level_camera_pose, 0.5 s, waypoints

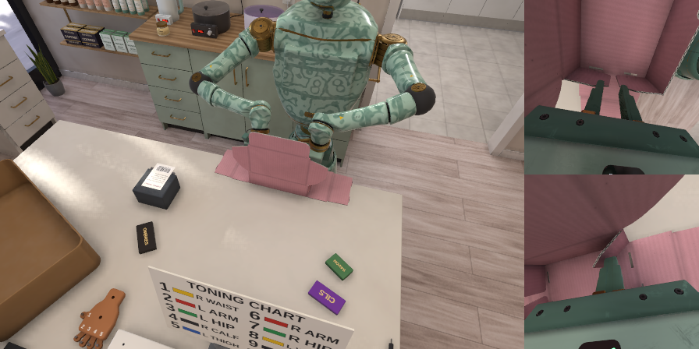R -16 886 798, -2 85 -53, -94 18 31, 0. L 185 861 767, -1 100 -1, 36 1 93, 27. Base. Camera 938, -1 76 65, 100 1 0
R496722449498585447406518531000 L546715442499600499536501593027 B500500500

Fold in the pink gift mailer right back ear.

R495720451497585447406516531000 L546718442500600501537499593029
